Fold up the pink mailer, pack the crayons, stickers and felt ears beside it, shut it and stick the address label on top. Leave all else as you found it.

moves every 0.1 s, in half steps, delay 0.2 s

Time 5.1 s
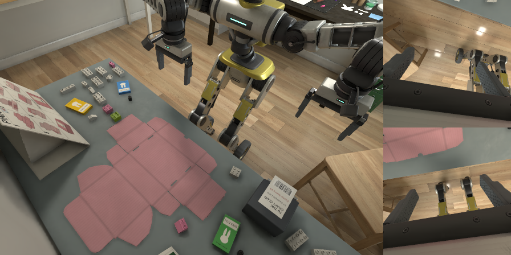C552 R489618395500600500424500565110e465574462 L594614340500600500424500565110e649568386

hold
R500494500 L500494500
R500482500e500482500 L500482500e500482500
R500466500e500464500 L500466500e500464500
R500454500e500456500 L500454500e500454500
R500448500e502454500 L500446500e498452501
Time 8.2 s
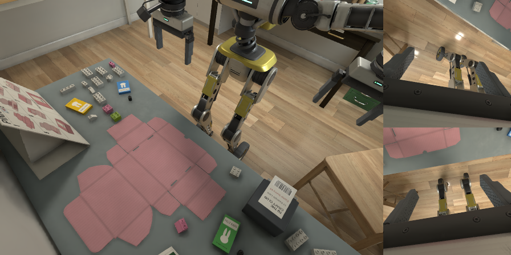C552 R489598395500600500424500565110e465554462 L598599341481598505413481545110e657560389

L475520508510490517500e504546493
L467518508513490516500e496546484
L458518510513492516500e492542482
L450516510511496515500e486542480
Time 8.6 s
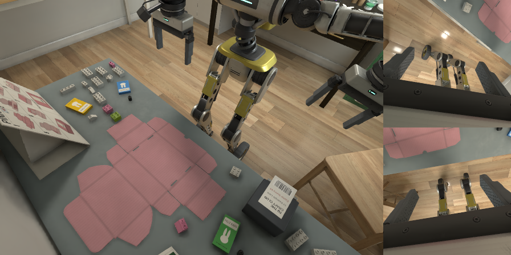C552 R489598395500600500424500565110e465555462 L594603342470595509412469537110e659569388

L441510512511498513500e479542476
Re500496500 L434506516511500513500e474536473
L429504521510504511500e471528470
L421500525508508508500e461524465
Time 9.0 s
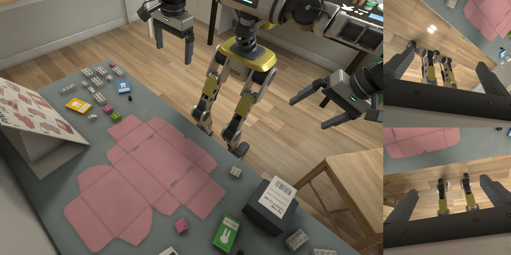C552 R489598395500600500424500565110e465554462 L584607345459590517415456530110e655579383

L416498530507512506500e454514462
L415496536505516505500e448510462
L415492540501518502500e445502463
L419490543499520498500e443490465
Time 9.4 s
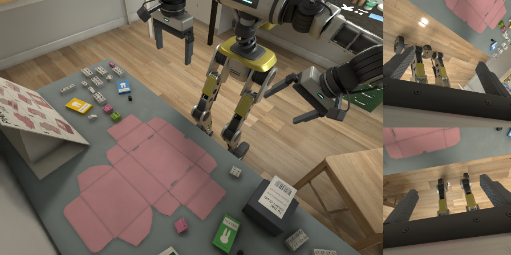C552 R489598395500600500424500565110e465554462 L564607351455585526420449532110e647584376

L425488545497520495500e438478466
L431486544493518494500e443470471
Re500500500 L439484544490516491500e444460478
L448484543488514489500e449456483
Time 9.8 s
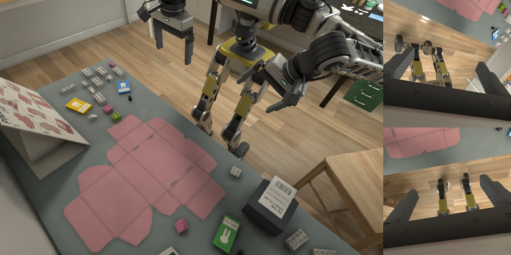C552 R489598395500600500424500565110e466554462 L547605361461587531425451544110e634582368

L456486536486512488500e452454488
L463488532485512488500e452444494
L471488526483510487500e457442499
L478488521483506487500e464446503
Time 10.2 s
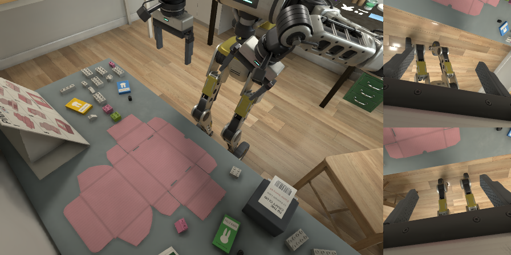C552 R489598395500600500424500565110e465554462 L536602370472592526427462556110e621572364

L483488516483504487500e467448506
L489490512483504487500e473450510
L492490508482502489500e476450513
L495490505484500490500e482452516
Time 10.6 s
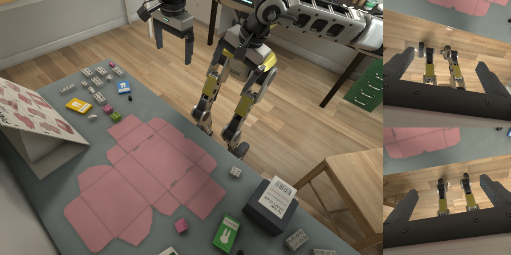C552 R489598395500600500424500565110e466554462 L531599374483597514426478564110e613560365

L498492501485498492500e483458516
L500492498485498492500e488464515
L503492497487500493500e488468514
L503494497489498493500e491474512
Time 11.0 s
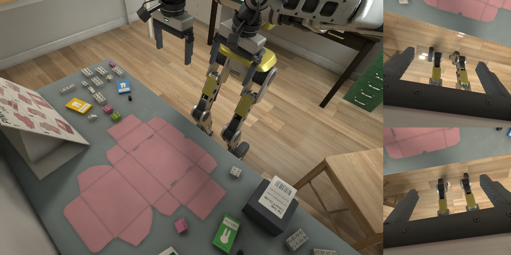C552 R489598395500600500424500565110e466555462 L530597375490599502425491566110e608550368

L501494496493498496500
L500496498494500499500
L500498498496500499500e499490506
hold
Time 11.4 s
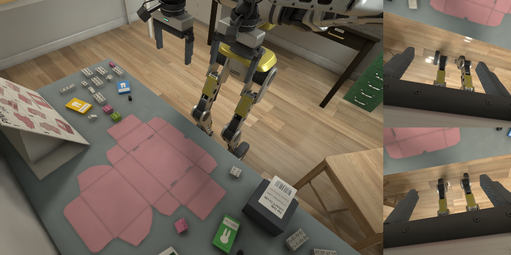C552 R489598395500600500424500565110e466554462 L531596374494600495424499565110e606544370

hold
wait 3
R504500499499502498500
R509498496496506493500
R512494493492508490500e494496509
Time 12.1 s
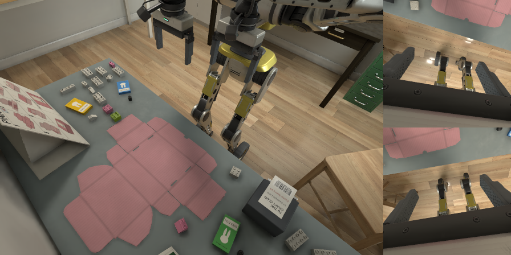C552 R489598395500600500424500565110e466554462 L531596374494600493424500565110e606543371

R515492491489510485500e493490511
R521488491488514483500e490492516
R526484488487518478500e489494518
R529478485486522474500e489492520
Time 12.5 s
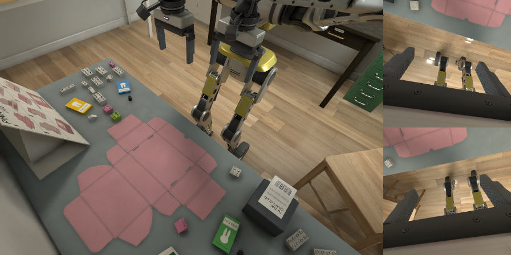C552 R492597394508600495428509569110e464554464 L531596374494600493424500565110e606543371

R533472484486524467500e488490524
R535466484485528463500e484492529
R535456482484532459500e482494531
R535446482485534455500e481494534
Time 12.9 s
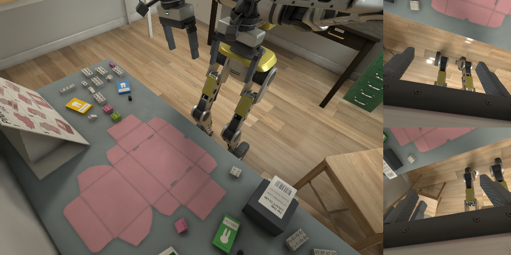C552 R498592391525595482444530577110e462552468 L531596374494600493424500565110e606543371

R534434482486536449500e482490537
R530424481488540441500e483490541
R525414482490544435500e483492543
R518408484493544430500e483494543
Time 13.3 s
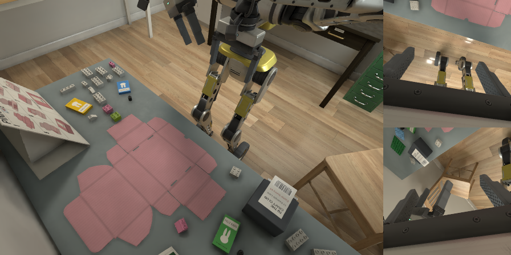C552 R506581387548579462480552583110e458550475 L531596374494600493424500565110e606543371

R514404487499544423500e485494542
R513408489509544416500e488496538
R515420491519544408500e490498531
R515438489532542399500e494498523
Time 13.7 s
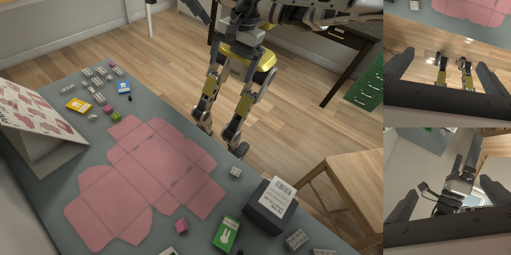C552 R511561383564546439536551578110e455548485 L531596374494600493424500565110e606543371

R513460489543538393500e496498516
R507484487553536390500e498498510
R496504483557538389500
R483522477559542391500
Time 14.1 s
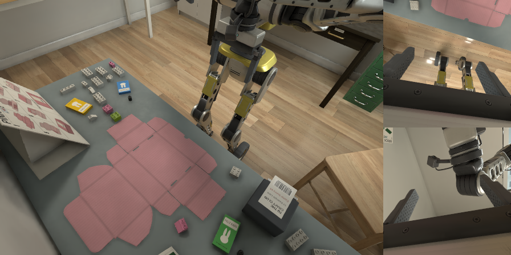C552 R514547381564513424577489563110e454547490 L531596374494600493424500565110e606543371

R470534472558544395500 L500500500
R460544469555548398500e509490488
R450554469552554402500e513486483
R443558471546558407500e516486477
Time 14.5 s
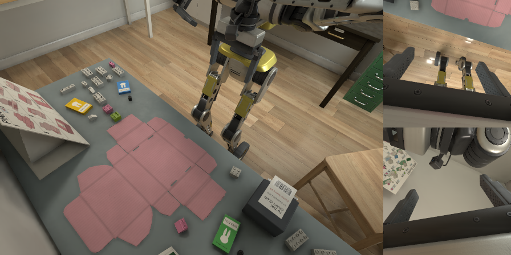C552 R511551376543504410546413519110e454547490 L531596374494600493424500565110e606543371

R441566479541562411500e517486475
R438570491536566416500e519486474
R436576507532570422500e519486476
R430580524531578427500e518486480
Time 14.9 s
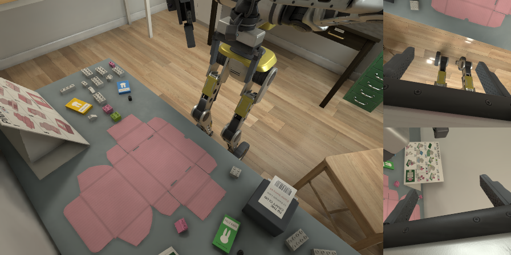C552 R500562371513516402484403482110e457544485 L531596374494600493424500565110e606543371

R422580546529584433500e514486485
R417572568527584441500e506490500
R420558579525576449500e499494514
R429544583525564457500e492496525
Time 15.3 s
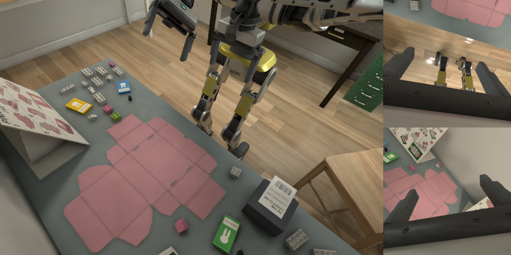C552 R484581375472546416420440493110e460541481 L531596374494600493424500565110e606543371

R443534585526554461500e488498530
R456526584526546463500e487500534
R472522579525540465500e487502534
R483518574523534467500e490502532
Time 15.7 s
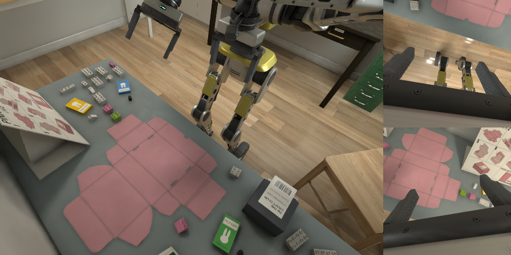C552 R468592393457573446410469529110e459541486 L531596374494600493424500565110e606543371

R493514570520530468500e490502531
R500510564520526470500e491504529
R506506557518522471500e492504525
R508502550517518475500e494502523
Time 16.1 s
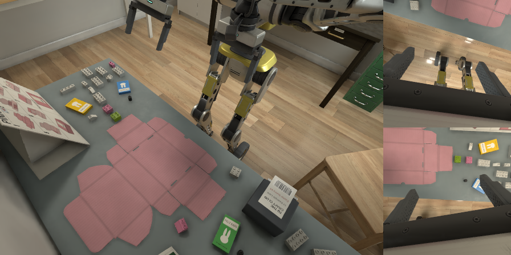C552 R464596410467590471414485549110e456541493 L531596374494600493424500565110e606543371

R510500544514514477500e495502519
R511498538511512480500
R511496530510510484500
R509498523510508486500
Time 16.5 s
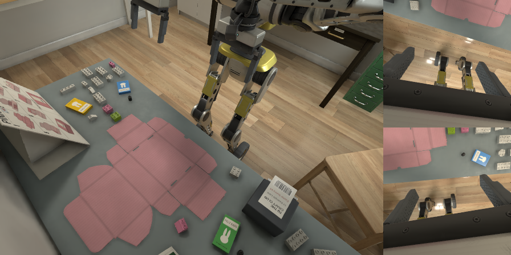C552 R466596422483598486420495560110e455542499 L531596374494600493424500565110e606543371

R506498518507506489500
R503498511504504493500
R503500505
hold
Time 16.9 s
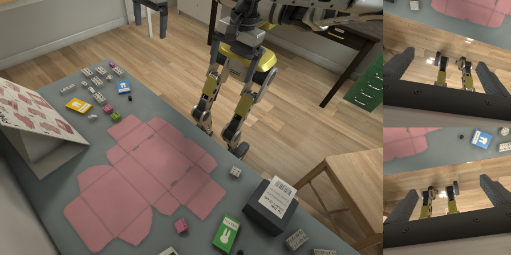C552 R468596427493600493424499565110e454543501 L531596374494600493424500565110e606543371

R500500500
hold
hold
R500500500497542497500e505490503 L500500500503456503500
R500500500495586495500 L500500500505412505500
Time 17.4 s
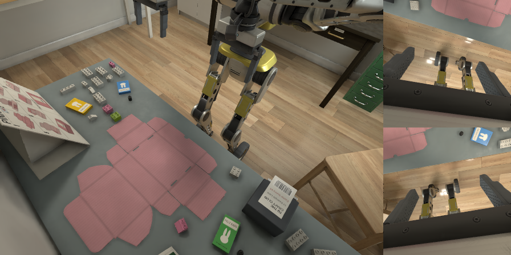C552 R468596428494600494424500565110e454543501 L531596374494600493424500565110e606543371

R500500500493602494500 L500500500505398505500
R500500500494604492500e512480503 L500500500506398508500e501480513
R500500500494604492500 L500500500506396508500
R500498500493602494500 L502498500504396507500
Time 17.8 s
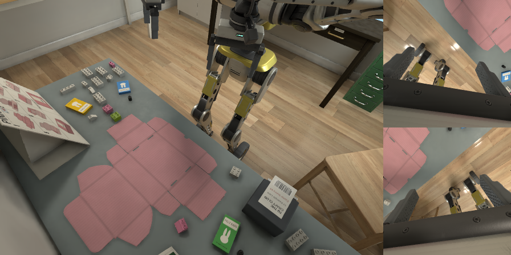C552 R468596428494600493475505597110e455541502 L531596374495600493401495510110e606541372

R500500500494602492500e516480502 L500500500506396508500e499480514
R500500500496596493500 L500500500507404506500
R500500500497560497500 L500500500503440503500
R500500500498522500500
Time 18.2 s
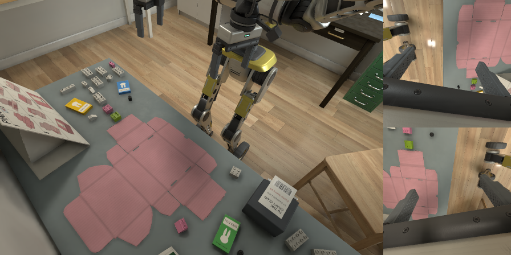C552 R468596428495600493550508586110e458536502 L531596374494600493423491437110e606536375

R500500500
hold
R500500500500492500500 L500500500500508500500
R500500500503456503500 L500500500499544498500
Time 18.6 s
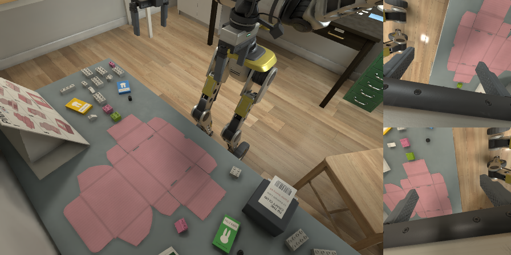C552 R468596428494600493565509575110e459535502 L531596374495600493435491424110e606535376

R500500500505416505500e490514498 L500500500495582495500e502514490
R500500500507400506500 L500500500493600494500
R500500500506398508500 L500500500493602494500
R500500500504396507500e488518499 L500500500494602492500e499518487
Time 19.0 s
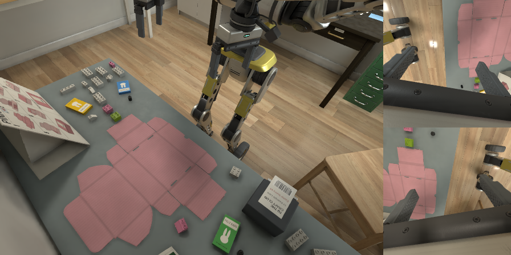C552 R468596428494600493538508592110e458536502 L531596374494600494414492449110e606537375

R500500500507396506500 L500500500494604492500
R500500500506396508500 L500500500496604493500e498514491
R500502500504404507500 L500502500496596493500
R500500500503440503500 L500500500497560495500
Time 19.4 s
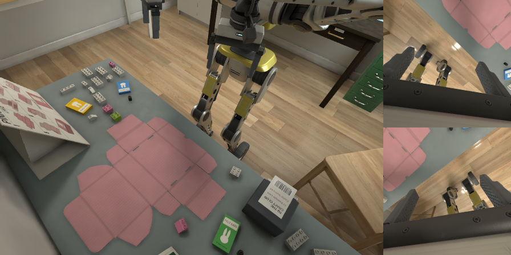C552 R468595428494600493452503588110e455541502 L531596374494600493406497534110e606541372

R500500500502480500500 L500500500
L500500500500502500500
L500500500
B501500500
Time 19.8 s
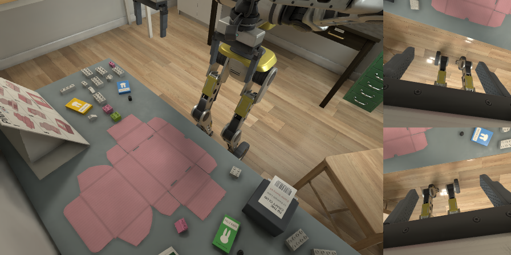C552 R468596428495600493424500565110e453544501 L531596374495600494424500565110e606543371

B509500503
B522500507
L497502497500500500500 B538500512
L497504495 B549501516
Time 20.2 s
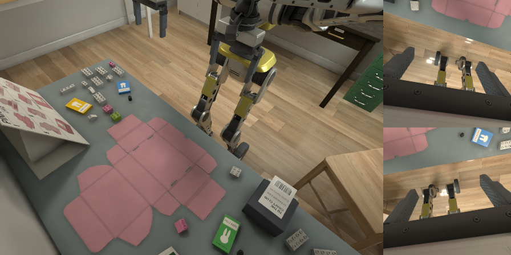C552 R467595426494600493424500565110e452543500 L530595373494600493424500565110e605543370

B555501518
B555501517
B550501516
B540501513
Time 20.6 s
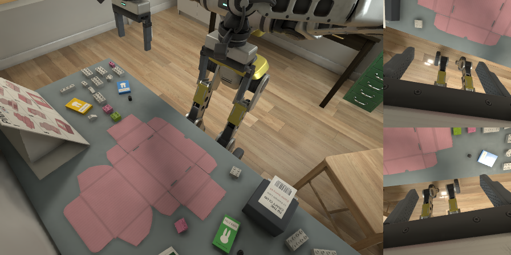C552 R456596404495600493421500561110e439543480 L522596353495600493421500561110e598543357

B526500509
B510500503
hold
hold
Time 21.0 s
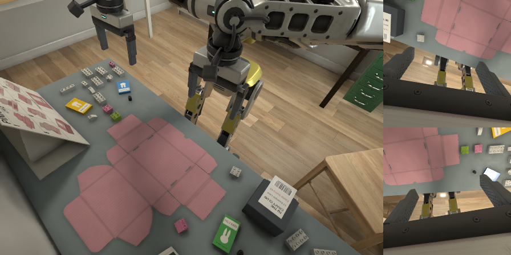C552 R449596387495600493419500558110e428543460 L516596339495600493419500558110e591543344

hold
hold
hold
hold
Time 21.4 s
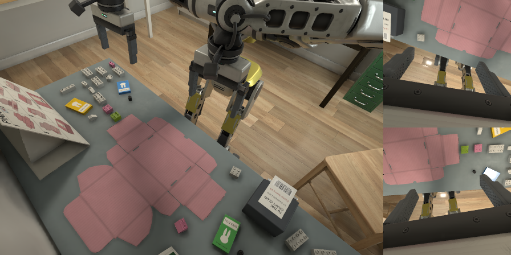C552 R449596388495600493419500558110e428543461 L516596340495600493419500558110e591543344

R492534475500502500493 L486532474500502500493
R484568450498506500486 L471566445500506502487
R480584441498506500500 L463582433501506502500
R481580444498506500493 L465578435501506502493
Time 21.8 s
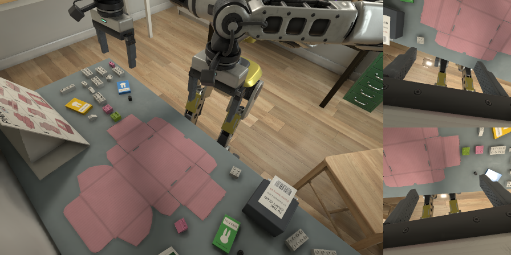C552 R448600385495600493420500560096e428544459 L514600337495600493419500559097e590544343

R483578444496506499500e505530450 L466574438499506504500e463536484
R481580444496506499493e506532450 L466576438499506504493e462536486
R481580444496506499500e506538450 L466578438500506502500e457542489
R481580446496506499490 L466580438500506502491e455546491
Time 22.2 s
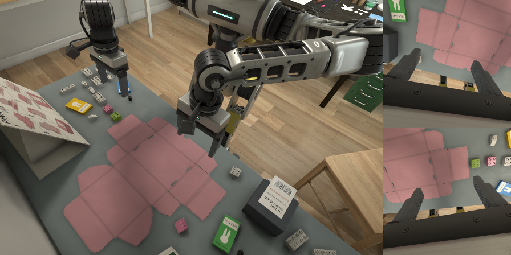C552 R444616374495600492422502563089e428552447 L507615324493600494422498562090e582553338

R481584454 L467582444499506504500
R481586460498502500489 L469586453499504504488
R480590466 L472592464
R478592472498500500489 L474598471501502502488
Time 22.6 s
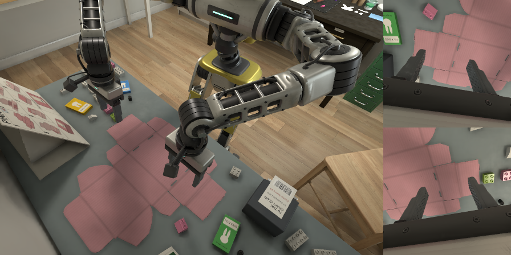C552 R440637362496599490425503566061e429561437 L499635310491599495425496566063e572564336

R480592474e514556469 L473600475
R482586475498500500500e518552471 L477592478
R489552485e512532485 L487556486
R497518497498500500500 L495518497
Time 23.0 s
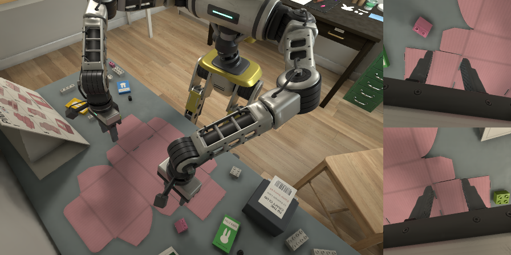C552 R436654356497599490425504566050e432574429 L494654304490599496426495567050e562578337

hold
hold
hold
hold
